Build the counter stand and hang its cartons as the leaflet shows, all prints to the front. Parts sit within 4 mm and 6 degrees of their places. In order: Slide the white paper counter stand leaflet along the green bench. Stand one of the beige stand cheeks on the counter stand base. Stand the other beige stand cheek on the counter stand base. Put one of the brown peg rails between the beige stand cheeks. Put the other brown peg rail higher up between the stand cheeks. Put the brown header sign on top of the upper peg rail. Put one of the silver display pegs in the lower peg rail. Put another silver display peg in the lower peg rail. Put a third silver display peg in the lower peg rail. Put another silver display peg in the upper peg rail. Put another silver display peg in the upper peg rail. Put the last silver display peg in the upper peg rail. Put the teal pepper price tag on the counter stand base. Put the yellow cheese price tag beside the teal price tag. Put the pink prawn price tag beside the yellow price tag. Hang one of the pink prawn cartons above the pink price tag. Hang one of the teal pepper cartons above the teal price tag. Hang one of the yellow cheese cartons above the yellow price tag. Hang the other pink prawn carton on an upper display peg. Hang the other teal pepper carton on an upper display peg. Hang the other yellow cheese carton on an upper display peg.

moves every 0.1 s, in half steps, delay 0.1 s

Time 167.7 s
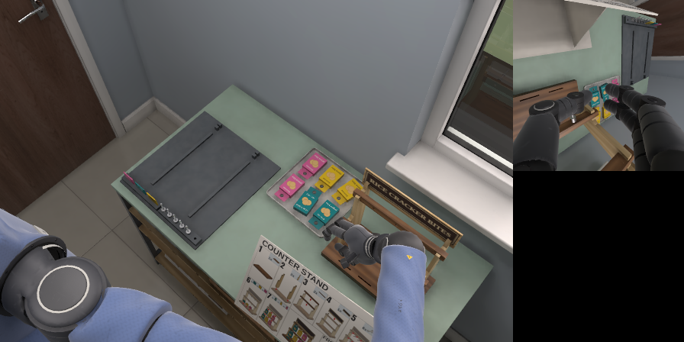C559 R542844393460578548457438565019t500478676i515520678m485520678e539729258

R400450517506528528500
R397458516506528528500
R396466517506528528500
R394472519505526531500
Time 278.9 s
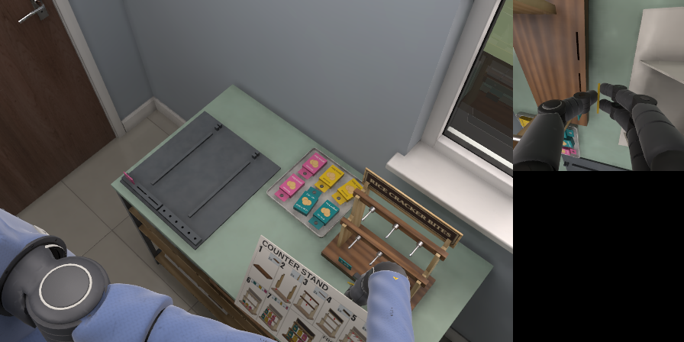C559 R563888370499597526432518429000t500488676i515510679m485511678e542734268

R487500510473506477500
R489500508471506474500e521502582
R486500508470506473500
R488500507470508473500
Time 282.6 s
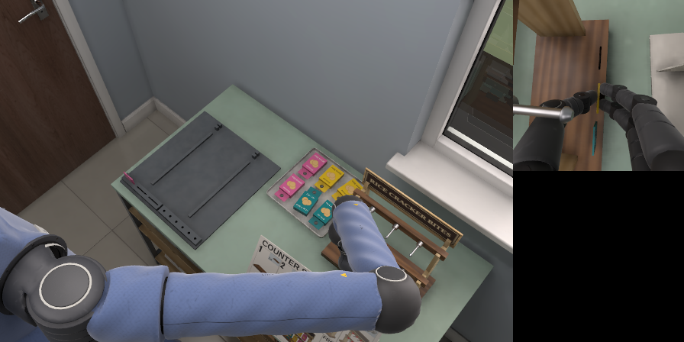C559 R569894383534593485432514428000t500488677i515510679m485510678e548740315

R501508502
R501512502502500499500
R500510503503500498500
Ri500498499m500496498
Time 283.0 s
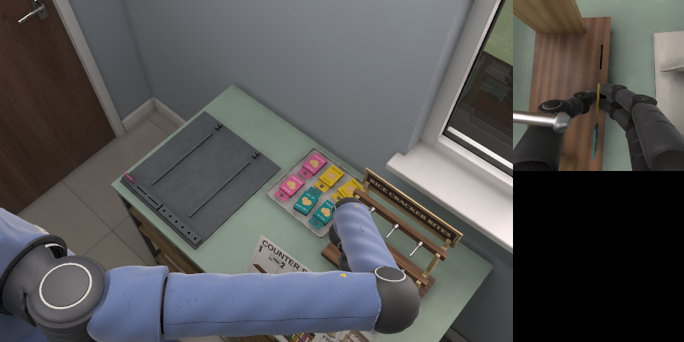C559 R570896383535593486432515428000t500488677i515510678m485511678e548741316

R499498498
hold
hold
Rt500502499i500499499m500497498
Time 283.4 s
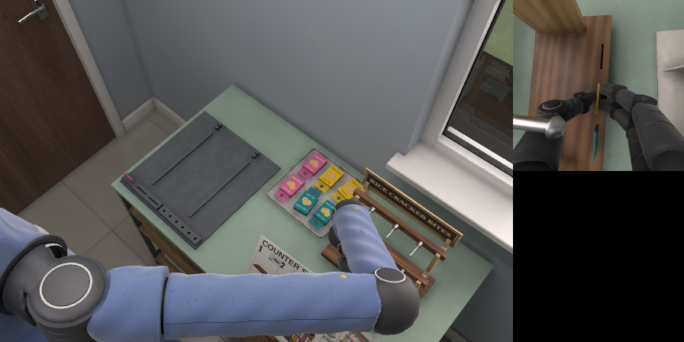C559 R570897383535593487432516428000t500488677i515510678m485511678e548742315

Rt500501500i500499500m500499500
Rt500499500i500501500m500501500
Rt500498500i500502500m500502500
Rt500497500i500504500m500503500
Rt500496500i500505500m500504500
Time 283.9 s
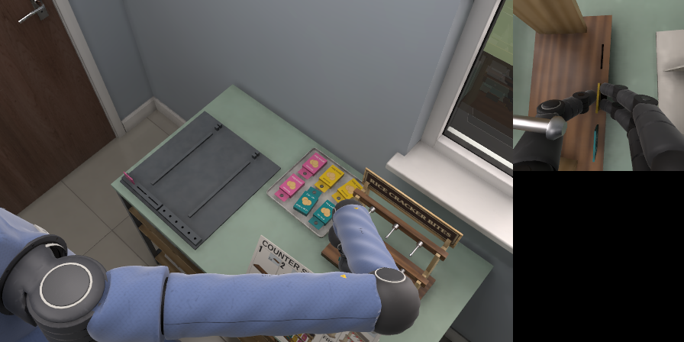C559 R570896383536593487432516428004t500486677i515512678m485512678e548742315

Rt500495500i500505500m500505500
hold
hold
hold
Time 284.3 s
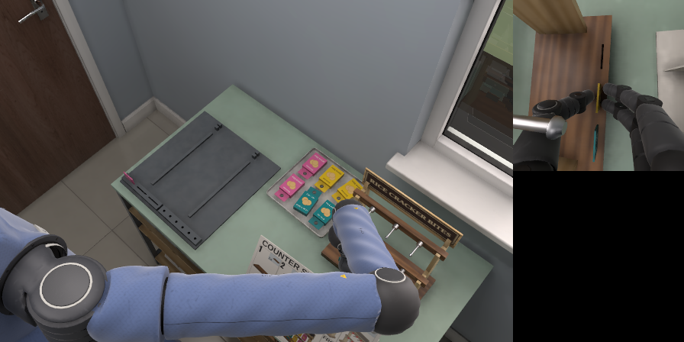C559 R570896383536593487432516428013t500481677i515517678m485517678e548742315

hold
hold
R493480500503500498500i500501499m500502500
R482460499504500495500m500503500
R458444491t500499500i500501500m500501500
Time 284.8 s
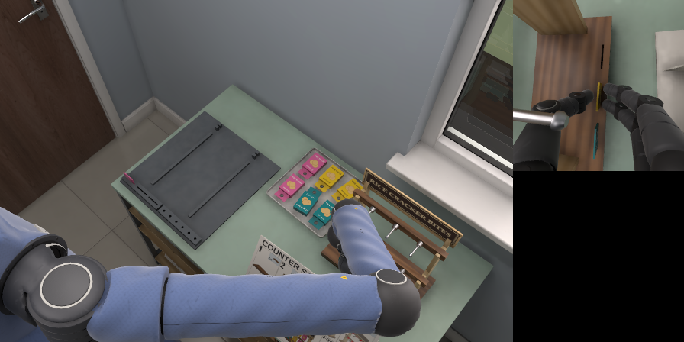C559 R569894383537592489433518428015t500481677i515518678m485518678e548741314

R441432484e504472472
R450408487e505458469
R471386491e504450465
R485374496
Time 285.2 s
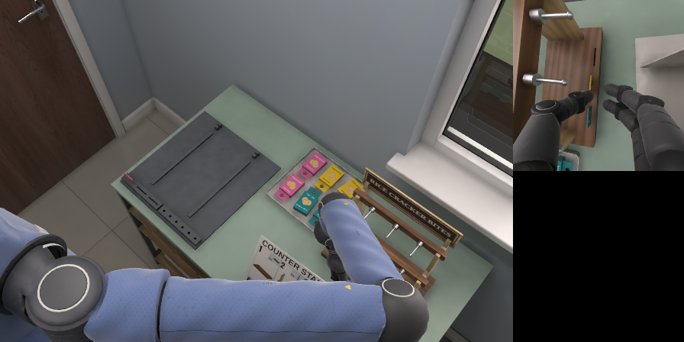C559 R560878381538592490433520428016t500480677i515519678m485519678e549734307

R484378505498502501500
R455418531501502504500
R423464554502500506500e504490552
R402496570502500506500e505500584
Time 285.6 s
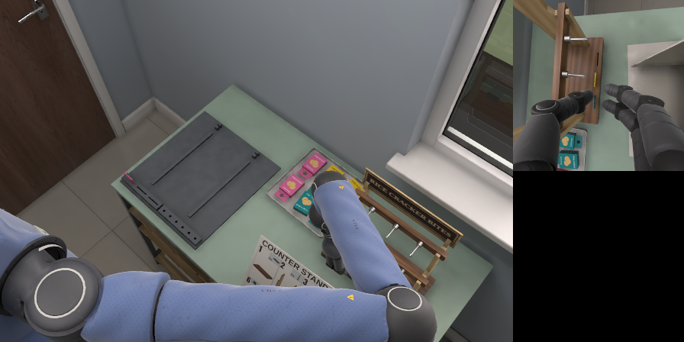C559 R553858385536593492433520429016t500480677i515519678m485519678e549726302

R396506575503500508500e501508586
R394510571504498509500e496512582
R393510567506498508500e494512582
R394508569506498508500
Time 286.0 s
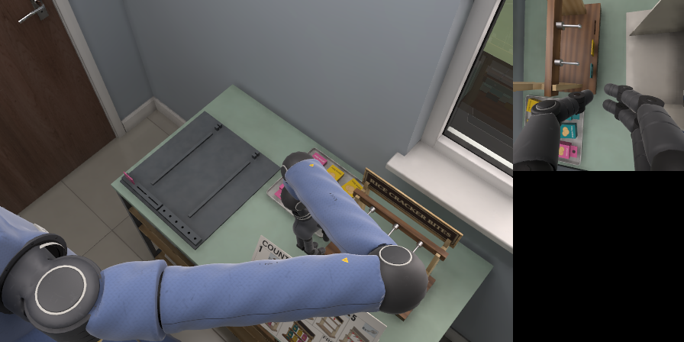C559 R532860401531595495433518428016t500480677i515519678m485519678e549727320

R394508569504500509500
R394508569506500511500
R394510569507498510500e481518579
R395510570506498508500e479518583
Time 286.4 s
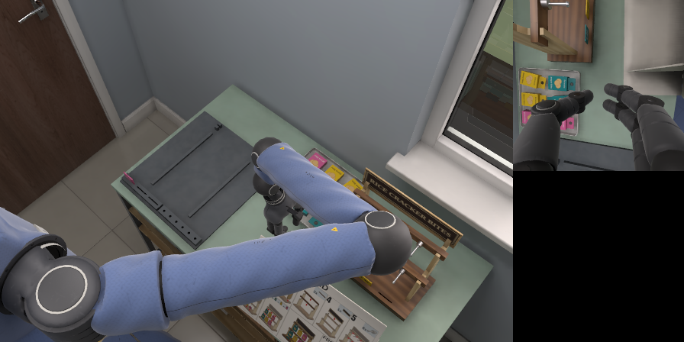C559 R510863416525597499432517429016t500480677i515519678m485519678e546730339

R395510570506498508500e475520583
R394510569506498508500e472524580
R394508569507498510500e470524574
R393510567507498510500e464526576
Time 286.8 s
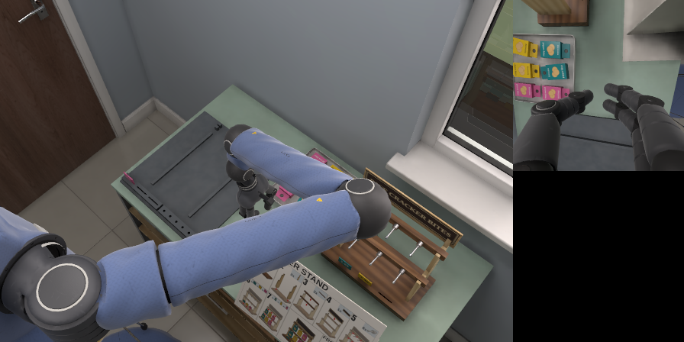C559 R488865431520598503432516429016t500480677i515519678m485519678e540734359

R394510566507498510500e462528573
R392510565506498508500e460528574
R390510564506498508500e456532572
R388510561507500510500e456528568
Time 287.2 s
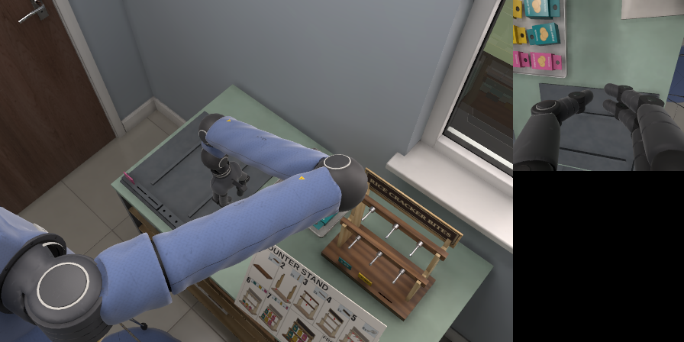C559 R466868446514599507432515428016t500480677i515519678m485519678e532739377

R387510556507500510500
R385510553507498510500
R384510549506498508500
R385510546506498508500e445530560
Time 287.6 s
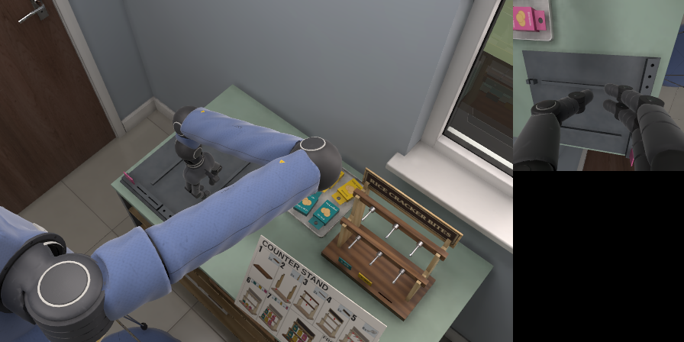C559 R443871458508599511431513429016t500480677i515519678m485519678e521745393

R379510542507498510500e443530557
R380510539509498508500
R381510538508498507500
R379510538506498508500
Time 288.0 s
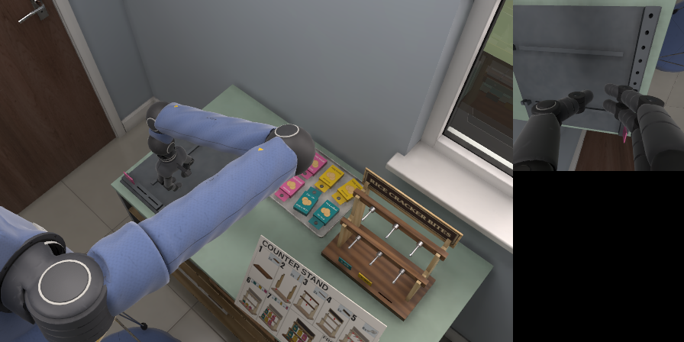C559 R418873468502599516431513428016t500480677i515519678m485519678e508752407

R379510538507498510500e433534547
R377510536507500510500e432530546
R380510537507500510500
R380512536507498510500
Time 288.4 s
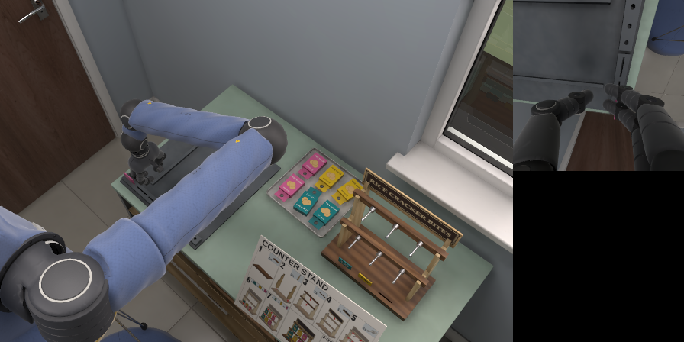C559 R393876477496598520431511429016t500480677i515519678m485519678e492759419

R391518534508498507500
R416536525506498505500
R446552515
R475554506502500503500e480536497
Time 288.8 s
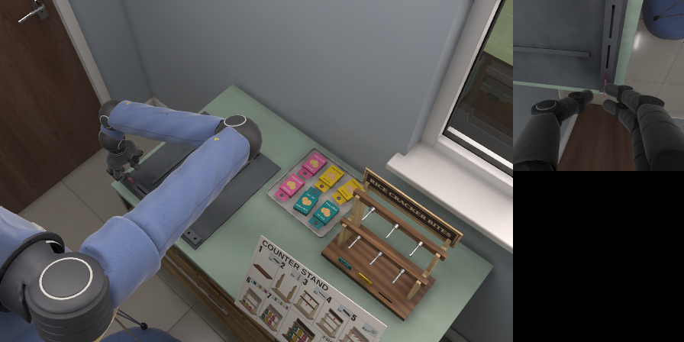C559 R372882483491597523431511428016t500480677i515519678m485519678e477767426

R493542500
R502522499
R500506497
hold
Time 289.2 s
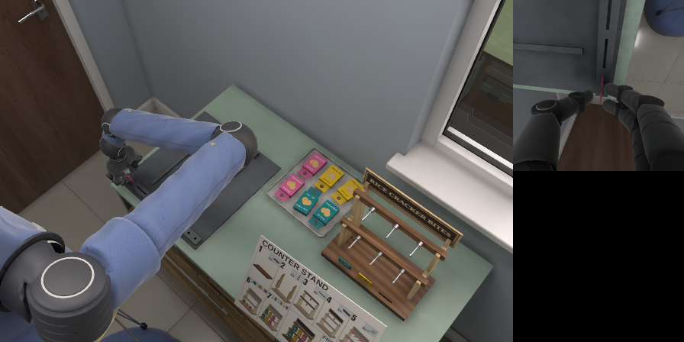C559 R371890484490597524431511428016t500480677i515519678m485519678e474772426

hold
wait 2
R499500498
hold
hold
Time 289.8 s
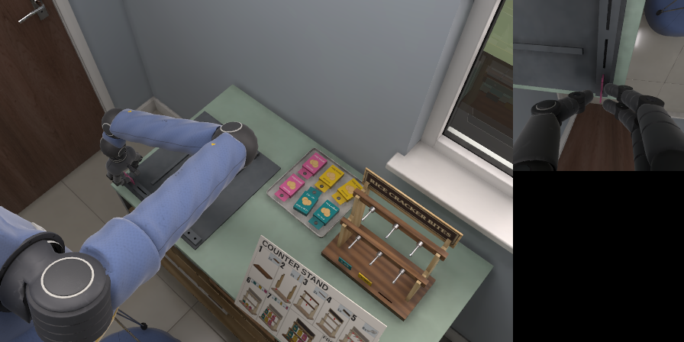C559 R371890484490597524431511428016t500480677i515519678m485519678e475772425

hold
R497510500
R496522498
R496528498
R496524498
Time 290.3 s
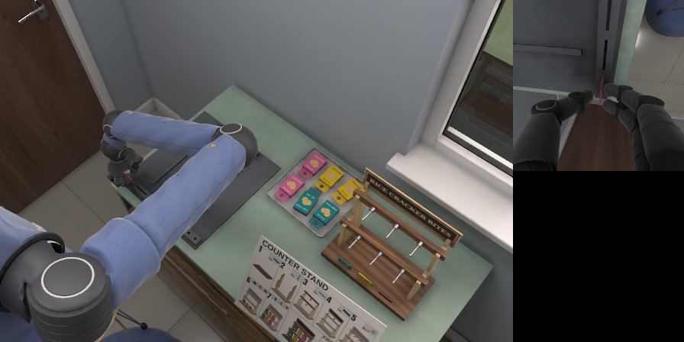C559 R371892484490597524431511428016t500480677i515519678m485519678e474774425

R496512498
R497502500
hold
hold
Rt500505500i500496500m500496500
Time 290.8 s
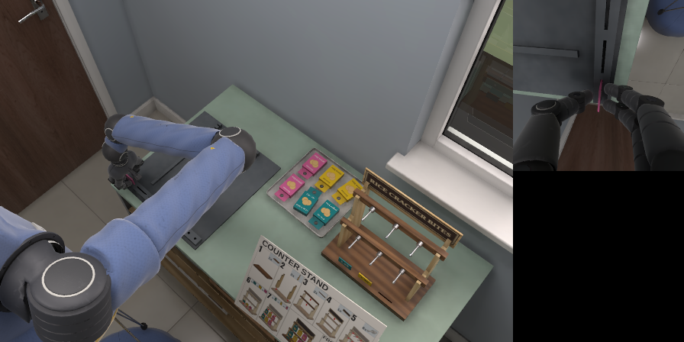C559 R371896484490597524431511428016t500480677i515519678m485519678e473776424

Rt500506500i500495500m500495500
Rt500506500i500495500m500495500
Rt500506500i500495500m500495500
Rt500506500i500495500m500495500
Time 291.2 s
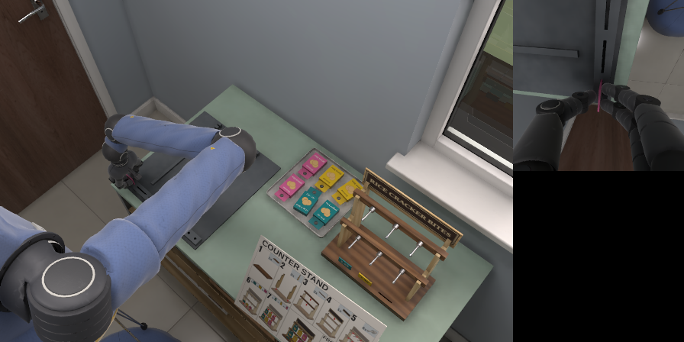C559 R371896484490597524431511428005t500486677i515514678m485514678e473776424

Rt500505500i500494500m500495500
Rt500502499i500498499m500499499
Rt500505497i500497498m500497498
hold
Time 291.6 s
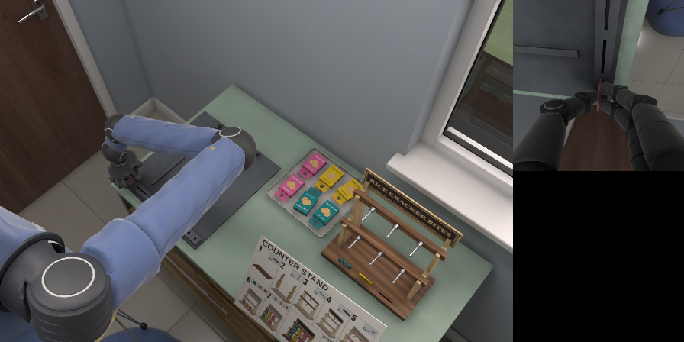C559 R371896484490597524431511428001t500489677i515512679m485512678e473776424

Ri500496498
hold
hold
R497482500
R497466500
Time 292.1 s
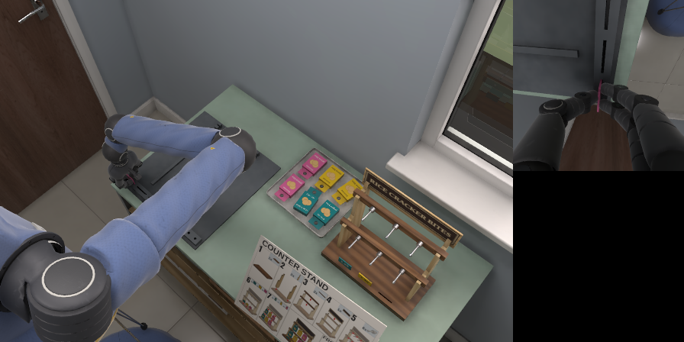C559 R371896484490597524431511428000t500489677i515512678m485512678e473776424

R499446498
R506436495
R540438483500500500500e549458489
R579450469e585458464
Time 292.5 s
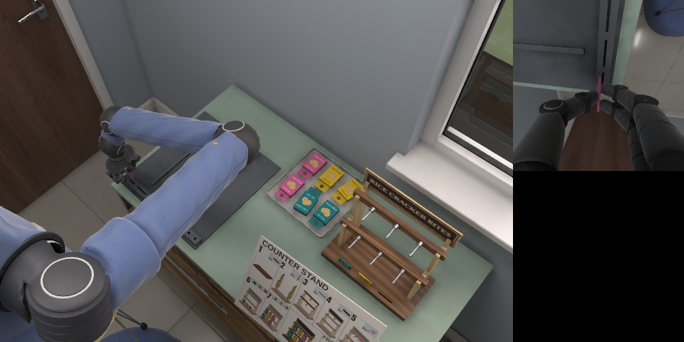C559 R372884483490596524431511428000t500490676i515512678m485512678e476771425

R609466452500500500500e608466440
R623478444e616476421
R628484440501500502500e618476407
R626484442e615474400
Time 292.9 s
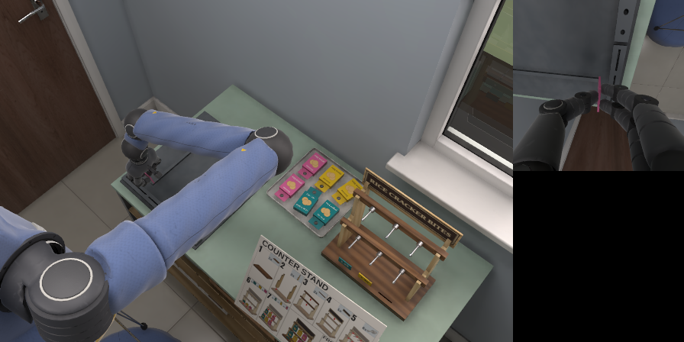C559 R395878473490596525431511429000t500490676i515512678m485512678e496763414

R623482441e609474395
R623482441e602472389
R623482441500500500500e598472380
R624482443501500502500e592468372
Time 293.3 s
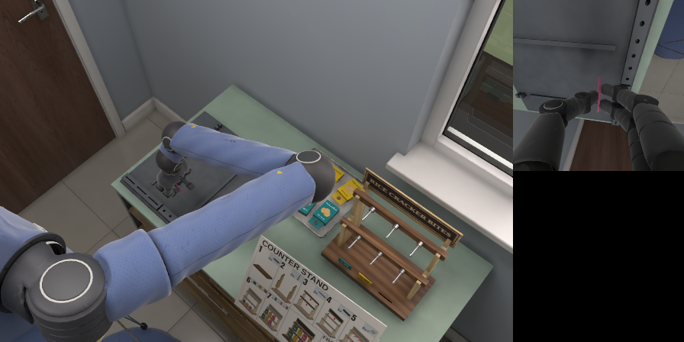C559 R422874460489596526431512429000t500490676i515512678m485512678e519758392

R626484442e584466368
R626482442e574468365
R623482441500498500500e565470362
R624482443501498502500e557466358
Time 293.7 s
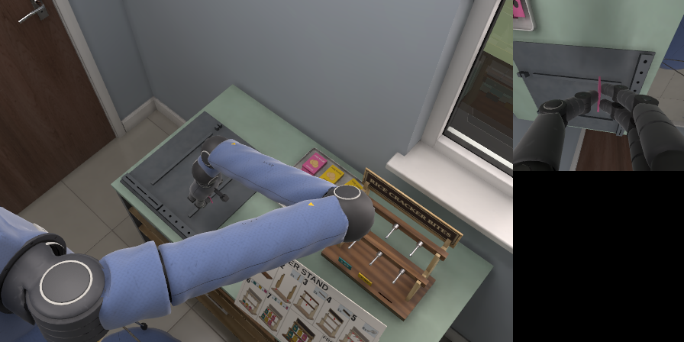C559 R449871447489596527431512429000t500490676i515512678m485512678e536751365

R624482443501500502500
R624482443
R623482441
R622482440503500500500e520468369
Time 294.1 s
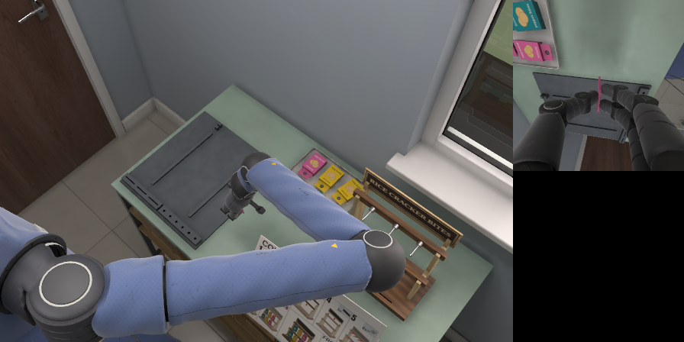C559 R476868435488595528431512428000t500490676i515512678m485512678e546744336

R622482437
R620480433
R618482430500500500500
R617482426e496472381
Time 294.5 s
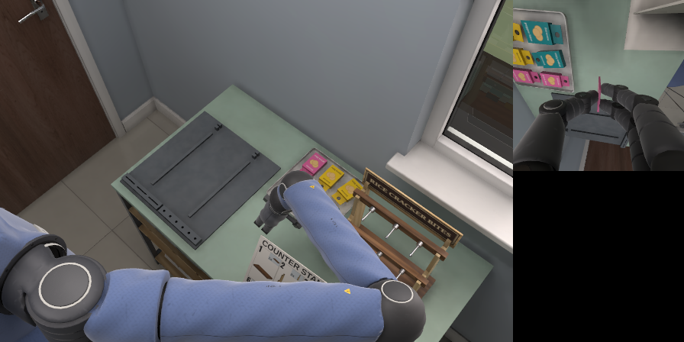C559 R502864421487595529431513428000t500490676i515512678m485512678e549738308

R614480423501500502500e489476388
R613480421e486478394
R610482416502500499500e482480399
R607482416502500499500
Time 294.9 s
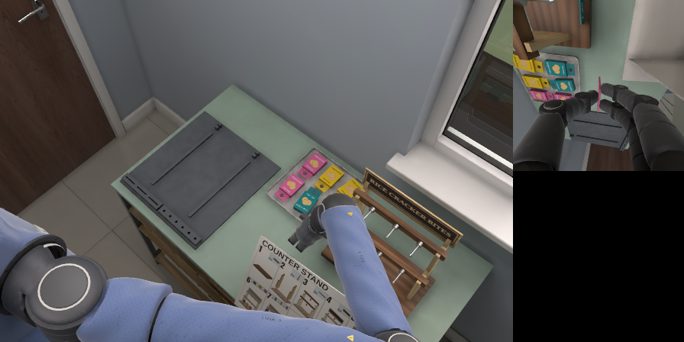C559 R526861404486595530431512428000t500490676i515512678m485512678e546733284

R606480414
R606480414500500500500
R606482411
R607482413501500502500
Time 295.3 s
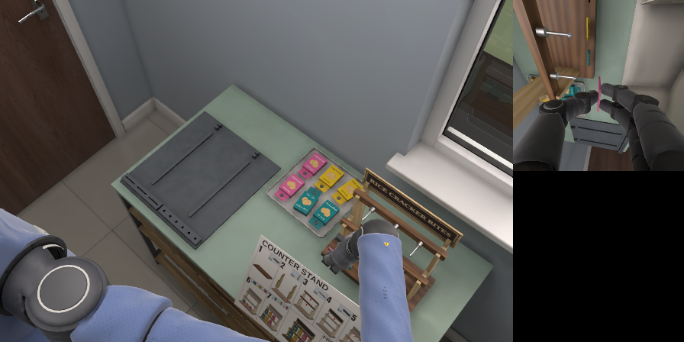C559 R549857385486594530431513428000t500490676i515512678m485512678e541730265

R607480413
R607484413502500499500
R602500417
R593526424
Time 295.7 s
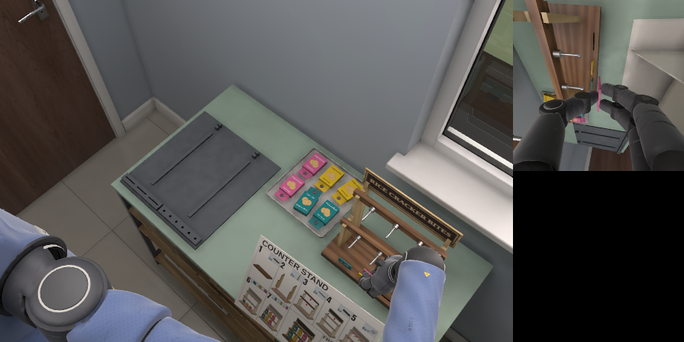C559 R572854366485594532432514428000t500490676i515512678m485512678e537728253

R562572449500502500500
R529612479t500503499e524518552
R506622501
R502604516
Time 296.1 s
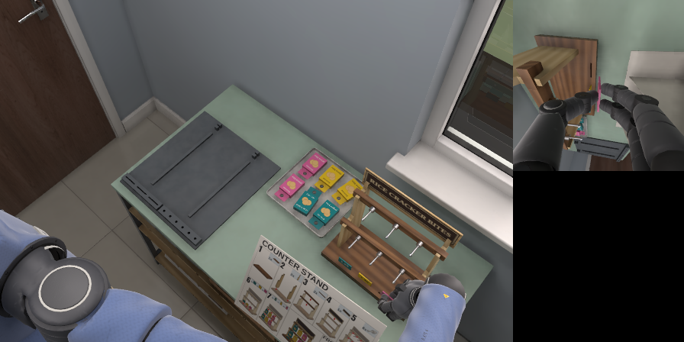C559 R583872357484593532431513429000t500489677i515512678m485512678e538730256

R498578524500500497500
R499550533
R499528536
R500520530
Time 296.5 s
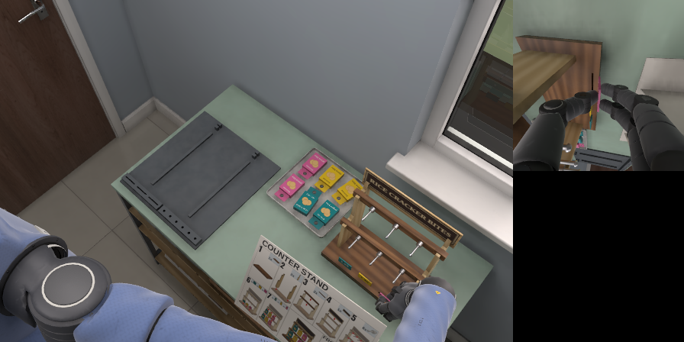C559 R585887362485594532431513428000t500489677i515512678m485512678e542735268

R500508520
hold
hold
hold
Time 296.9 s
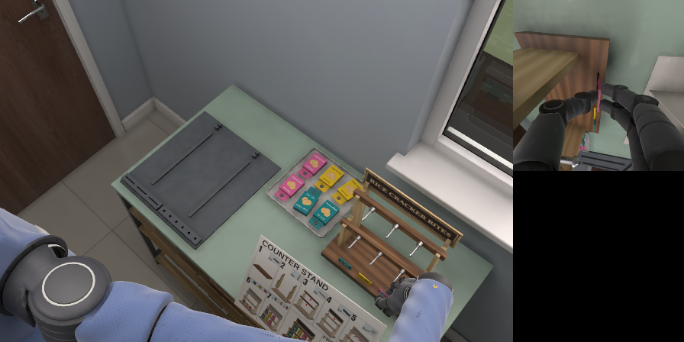C559 R585890366485594532431513429000t500489677i515512678m485512678e543737272

hold
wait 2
R496496501
hold
hold
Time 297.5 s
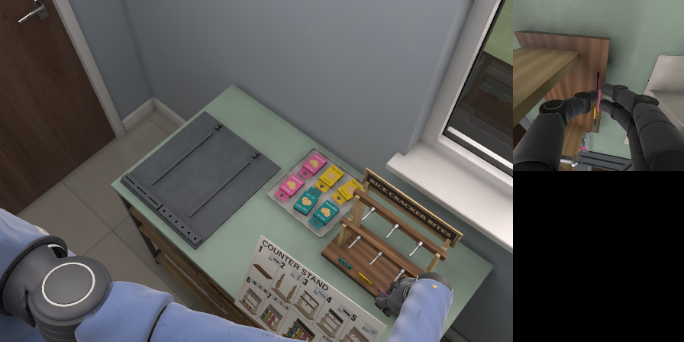C559 R585890366485594532431514429000t500489677i515512678m485512678e543737272

hold
R502498499499500498500
R504500499498498497500
R503502500498498497500
R500504500
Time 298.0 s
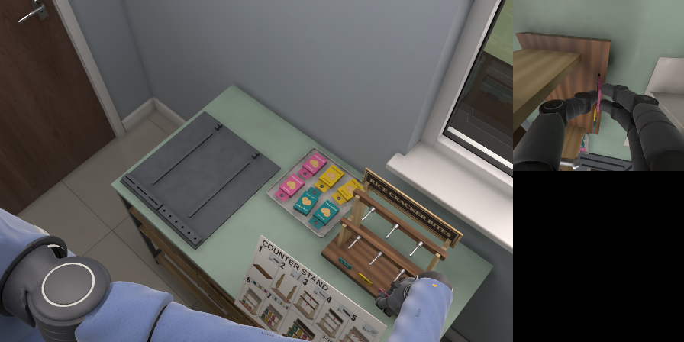C559 R586890366486594531432514428000t500489677i515512678m485512678e543737273

R498504497
R498502497
R499502498
R500500497499500498500
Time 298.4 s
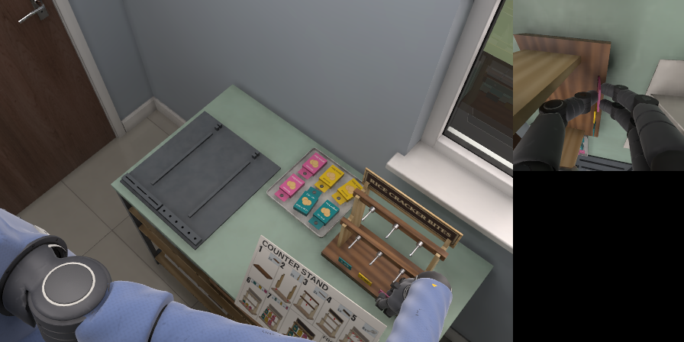C559 R586892366486594531432514428000t500489677i515512678m485512678e544738274

R498500501496502495500
R495500504491502492500
R495502506491502492500
R496504505495500494500
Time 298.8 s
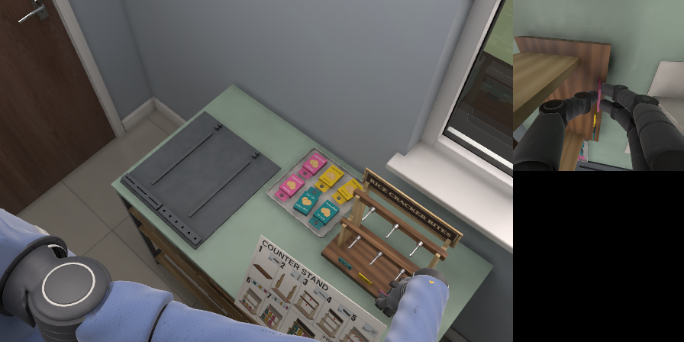C559 R586893366490596527432513428000t500489677i515512678m485512678e544738275

R497502502498500497500
hold
hold
hold
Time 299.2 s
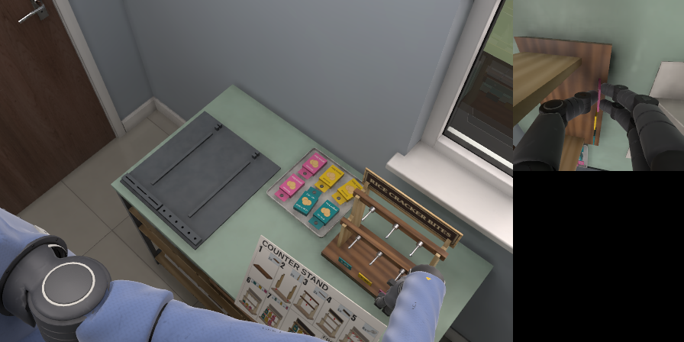C559 R586893367492596525432513428000t500489677i515512678m485512678e544738276

R498504504499500496500
R498510507498502494500
R496514505501502494500
R500512503504500495500
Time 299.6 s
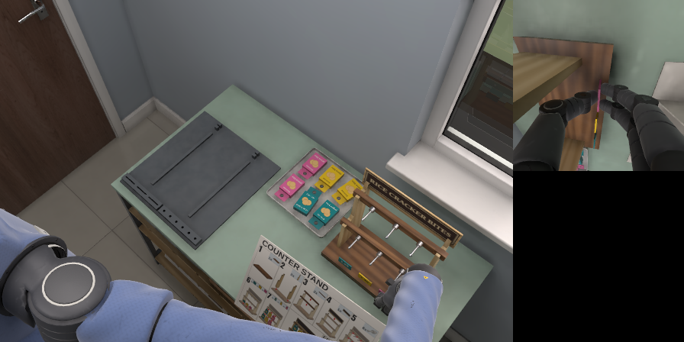C559 R586895368495597525432514428000t500489677i515512678m485512678e544739277

hold
R497498500
hold
hold
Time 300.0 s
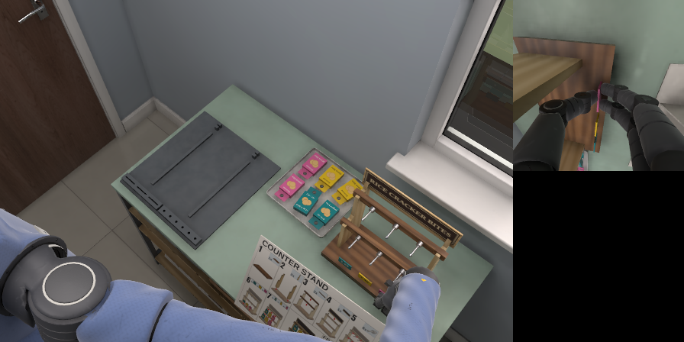C559 R586897368496596526432517428000t500489677i515512678m485511678e544740277

Rt500503499i500497499
Rt500501500i500499500m500499500
Rt500499500i500501500m500501500
Rt500498500i500502500m500502500
Rt500497500i500504500m500504500
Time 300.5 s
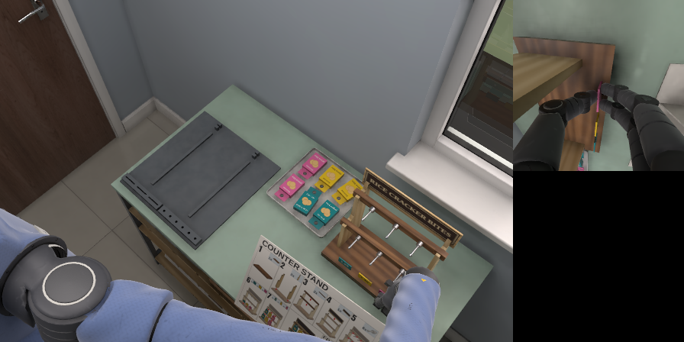C559 R586897368496596526432517428002t500488677i515513678m485512678e544740277

Rt500496500i500505500m500505500
Rt500494499i500505500
Ri500505500
hold
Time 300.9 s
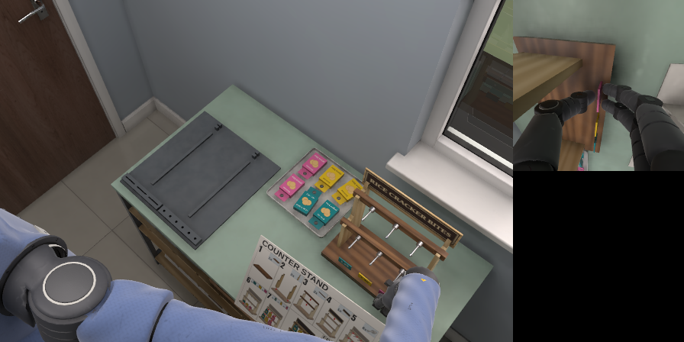C559 R586897368496596526432517428012t500483677i515517678m485517678e544740277

Rt500499500i500503500
Ri500503501
hold
Ri500502501
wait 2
R498480494503500498500t500491500i500512501m500510500
R498460484505500494500t500482500i500523500m500518500
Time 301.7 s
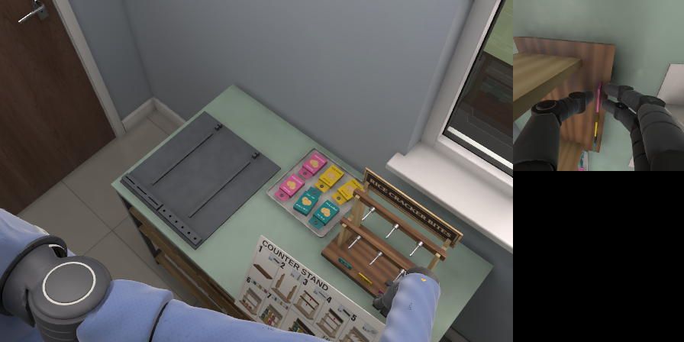C559 R586897368496596526432517428016t500480676i515520678m485518678e544740277

R493444460t500482500i500519500m500519500
R487432442i500509499
R489412451i500501500
R491396474
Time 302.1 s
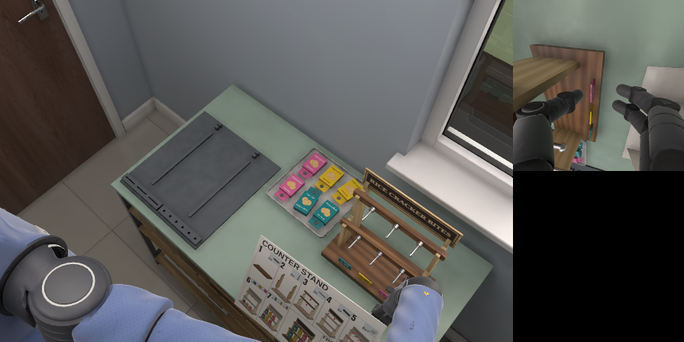C559 R585885359499596528433521429054t500462676i515539678m485537678e541735264

R494388492500502503500i500499500
R494384499500504503500i500499500
R495384504501508502500
R495384506501512502500
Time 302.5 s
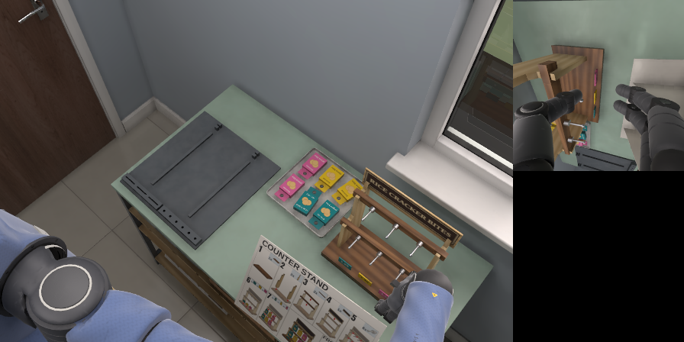C559 R584862357500596529431521431055t500461676i515538678m485538678e535729250

R492384509502520503500
R487386517502526503500
R473400537504532505500
R458420561504534505500
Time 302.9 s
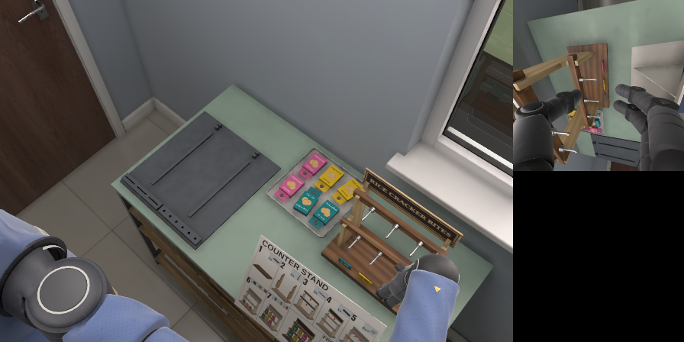C559 R583838359504595531421522443055t500461676i515538678m485538678e531726241

R442444580506534505500
R435462588506534505500
R431480588506532505500
R429486590507530502500e528500551
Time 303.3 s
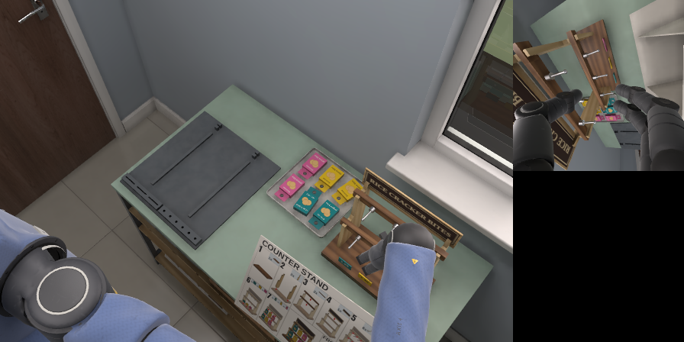C559 R571828376509594534408521466055t500461676i515538678m485538678e533725245

R428492591507528502500
R428494591508528504500
R428500588508528504500e530496575
R429498590507528502500e530492585
